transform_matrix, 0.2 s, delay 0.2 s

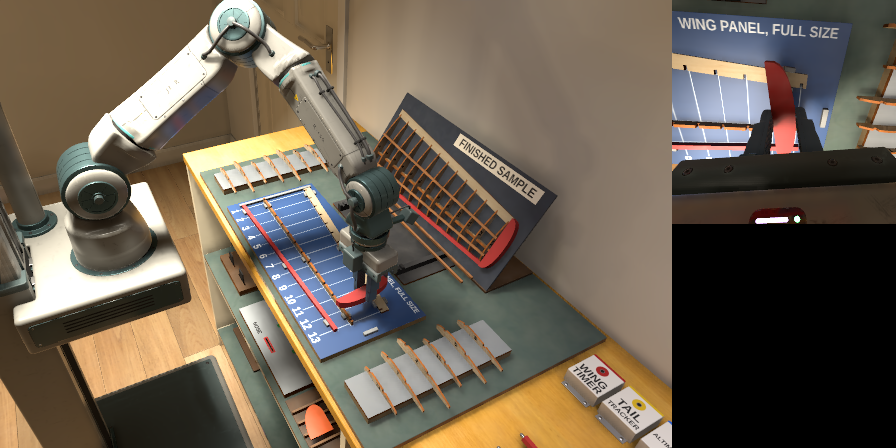R 458 -316 76, 0 0 -100, 15 -99 0, 25. Base. Camera 66 -926 801, 37 69 -62, 89 -46 2
matrix: 0.988 0.152 -0.002 0.458 0.152 -0.988 0.000 -0.316 -0.002 -0.001 -1.000 0.076; gripper: 0.025
base: 0.000 0.000 0.000

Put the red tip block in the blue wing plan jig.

matrix: 1.000 0.016 0.000 0.439 0.016 -1.000 -0.004 -0.359 0.000 0.004 -1.000 0.066; gripper: 0.000
